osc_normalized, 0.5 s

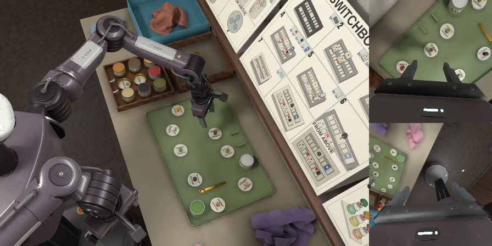R 334 -80 490, 0 0 -100, -48 -88 0, 110. L 524 446 115, 25 -8 -97, -30 -96 0, 68. Base. Camera 503 -262 1327, -5 48 -87, 99 12 1

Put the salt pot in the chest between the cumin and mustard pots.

[0.000, 0.000, 0.000, 0.000, 0.000, 0.000, -1.00, 0.571, -0.442, -0.025, -0.033, -0.099, -0.001, -0.23, 0.000, 0.000, 0.000]
